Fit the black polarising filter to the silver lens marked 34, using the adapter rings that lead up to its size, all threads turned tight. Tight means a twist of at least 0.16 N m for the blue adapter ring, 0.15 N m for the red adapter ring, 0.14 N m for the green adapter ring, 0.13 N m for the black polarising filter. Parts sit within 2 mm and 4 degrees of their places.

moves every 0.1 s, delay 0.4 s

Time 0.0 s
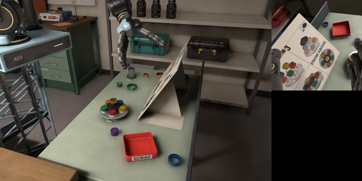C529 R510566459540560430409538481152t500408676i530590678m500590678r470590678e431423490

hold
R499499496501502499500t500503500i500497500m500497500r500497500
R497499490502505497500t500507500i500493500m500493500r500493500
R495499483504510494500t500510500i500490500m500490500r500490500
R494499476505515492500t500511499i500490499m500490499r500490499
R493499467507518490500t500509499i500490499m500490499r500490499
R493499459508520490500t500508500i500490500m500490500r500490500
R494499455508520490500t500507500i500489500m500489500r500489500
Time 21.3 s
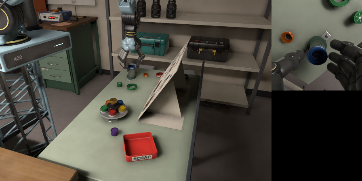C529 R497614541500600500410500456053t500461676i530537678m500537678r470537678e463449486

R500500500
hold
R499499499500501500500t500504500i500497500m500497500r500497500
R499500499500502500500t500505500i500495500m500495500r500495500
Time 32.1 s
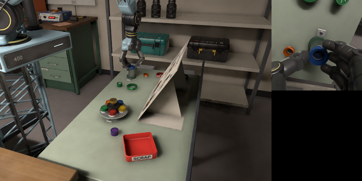C529 R497614541499600500403500524039t500472675i530519675m500534678r470520675e460447493

R498500501499554499500
R498500501499554499500
R499500502499553500500
R499500502500553500500
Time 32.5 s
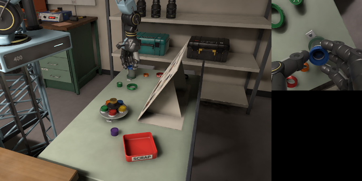C529 R497614540499600500450500587039t500472675i530516675m500534679r470518675e454445504

R499500502500553499500
R500499502499554499500e483502529
R500500502499554500500
R501500502499553500500
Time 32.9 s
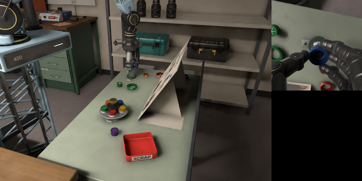C529 R496614540500600500539500592039t500472675i530516675m500534679r470517675e447444516

R501499501500553500500
R501500501500554499500e483507528
R502500501499554499500
R502499501499553500500
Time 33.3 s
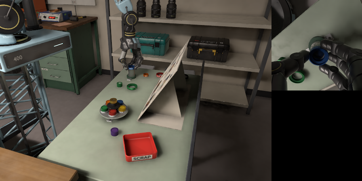C529 R495614541500600500590500544039t500472675i530516675m500534679r470517675e442445524

R502500500500552500500
R502499499499551499500
R502499499499550499500
R502500499500550500500e485513525
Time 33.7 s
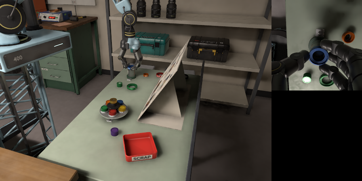C529 R495614542500600500594500466039t500473675i530516675m500534679r470517675e435447536

R502499498500549500500
R501499498499547499500
R501499498499546499500
R501499497500546500500m500478494r500499499
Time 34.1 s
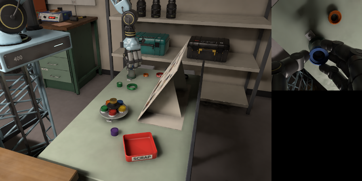C529 R496614543500600500543500410039t500473675i530516675m500535679r470517675e429451546

R501500497500547500500e487516521
R500500497499547500500
R499500498499546500500
R499500498500541500500
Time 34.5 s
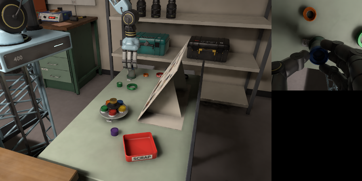C529 R497614543500600500474500404039t500473675i530516675m500535679r470517675e423457555

R499499497500534500500e491512513
R498500499500522500500
hold
R499500498500502500500
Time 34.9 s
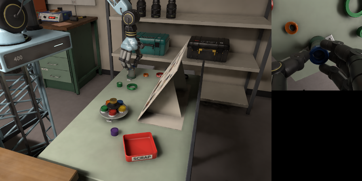C529 R497614542500600500415500447039t500473675i530515675m500535679r470518675e417465564

hold
R498500499t500516494i500499499m500482495
R498500499500501500500t500507498m500490498
R498500499500503500500t500499500i500501500m500500501
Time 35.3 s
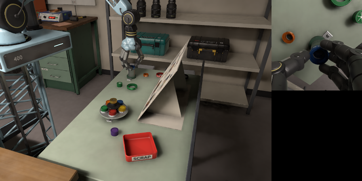C529 R497614542500600500406500465039t500473675i530515675m500535679r470517674e416467567

R498500499500503501500m500501500r500501500
R498500499500502501500i500502501
R499500499t500500499m500501499r500502500
R499499499500500500500t500499499i500504500m500502499r500503500
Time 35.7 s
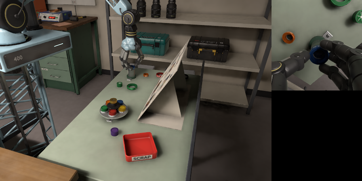C529 R497614542501600500406501466041t500472676i530515675m500536679r470517674e415467567

R499495499500490500500t500495500i500510501m500505500r500508501
R500491499500478500500t500491500i500520502m500507500r500515503
R501484500500466500500t500487500i500520502m500509499r500518503
R503478500500457500500t500487500i500518502m500510499r500518502e501476482
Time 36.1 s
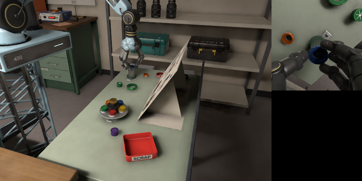C529 R497614542500600500405500468044t500470676i530516675m500537679r470518674e415467567

R507477500500453500500t500488500i500514501m500510499r500516501e504477480
R515480501500451501500t500490501i500511501m500508500r500512501e511481478
R525484501500450501500t500494500r500508500e519487477
R535489501500450501500i500504500m500501500r500504500e527494478
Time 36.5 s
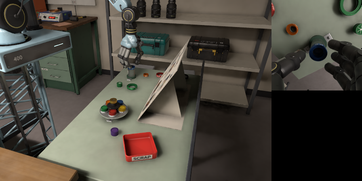C529 R497609542500600500425500434061t500461676i530535677m500544678r470533677e416462563

R540493502500450501500m500499500e532500478
R544497503501451500500t500499500m500498500e535505478
R545500502501451500500m500497500e536508478
R542503502501451500500m500497500e536510478
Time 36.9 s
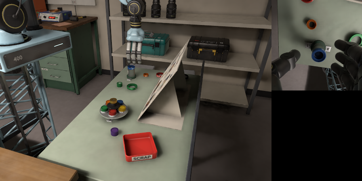C529 R505601542500600500490500400080t500450676i530547678m500553678r470547678e420453553

R539507502501452500500m500497500e535512479
R534513501501452500500e534515480
R528519501501452500500
R520524501501453500500
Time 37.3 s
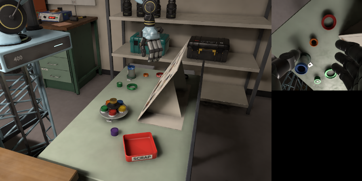C529 R525600544500600499562500421079t500450676i530548678m500551678r470548678e435455544

R513525501501453500500
R507525500501454500500
R503520500501461499500
R500515500501470499500e510505490
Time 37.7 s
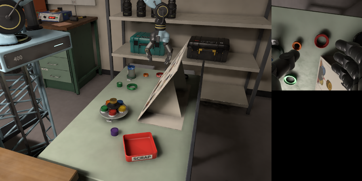C529 R539606544499600499599501483077t500449676i530548678m500549678r470548678e450462536

R499508500501483500500
hold
hold
hold
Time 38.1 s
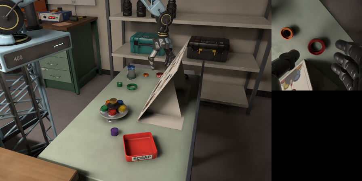C529 R542616545500600500589500545077t500449676i530548678m500549678r470548678e460467528

R500500500500500500500
R500500500
R499502500t500503500i500497500m500497500r500497500
R498505499t500505500i500495500m500495500r500495500
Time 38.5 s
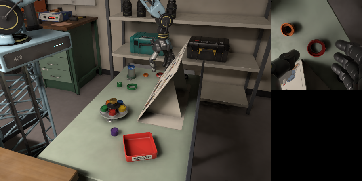C529 R542617544500600500584500554077t500449676i530548678m500549678r470548678e461468526

R498510498m500495500
R499513498t500502500i500499500m500499500r500499500
R499515499t500508499i500496500m500496500r500496500
R499515500t500501500i500499500m500499500r500499500
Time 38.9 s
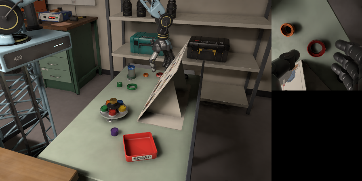C529 R542618545500600500584500554075t500450676i530547678m500548678r470547678e462468526

R499513500t500506500i500496500m500496500r500496500
R500509500t500498500i500500499m500499500r500501500
R500505499i500501500r500501500
R500502499i500501500r500501500
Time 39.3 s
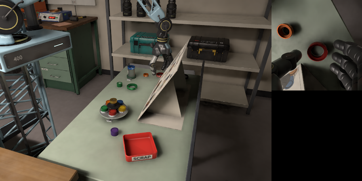C529 R541624544499600500584501554065t500456676i530543678m500544678r470543678e463471527

hold
Rm500501500
hold
Rt500503500i500497500m500497500r500497500
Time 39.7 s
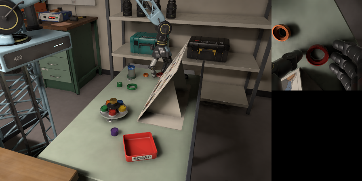C529 R541628544500600500584500554064t500455676i530543678m500542678r470543678e465474527

Rt500506500i500493500m500493500r500493500
Rt500510500i500490500m500490500r500490500
Rt500507500i500494500m500494500r500494500
Rt500503500i500499500m500498500r500499500
Rt500506499i500497499m500497499r500497499
Rt500510498i500495499m500494499r500495499
hold
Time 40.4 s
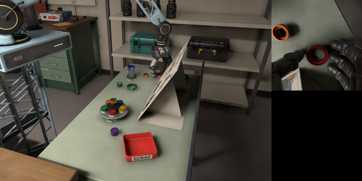C529 R541628544500600500584500554052t500461676i530536678m500536678r470536678e465474527

R500498500i500496500m500493499r500496500
R500495500t500508499i500497500m500491499r500497500
R500490500i500497500m500490498r500497500
R499484500m500489498
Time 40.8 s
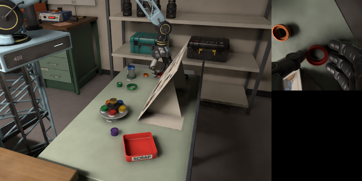C529 R541628544500600500584500554047t500465675i530531677m500536678r470531677e465474527

R500480500t500508499i500498500m500488498r500498500
R500478500
R500481500
R500485500t500508498i500499500m500487498r500498500
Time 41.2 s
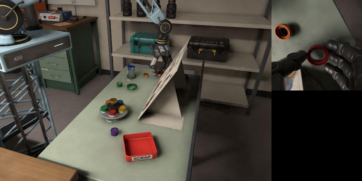C529 R541625544500600500584500554047t500467675i530528677m500537679r470528677e464473527

R500491500t500507498m500489498r500499500
Rt500506498
Rt500505499i500501500m500490498r500501500
Rt500504499
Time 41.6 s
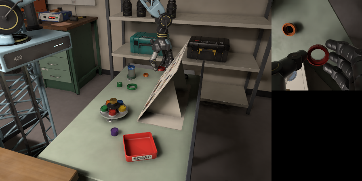C529 R541616544500600500584500554047t500467676i530527677m500537679r470527677e461467525

Rr500502500
R500497500500495500500m500489498r500501500
R499493500500484500500t500506499m500488498e499495496
R498488500500472500500t500507499i500499500r500499500
R496484499500460500500t500508498
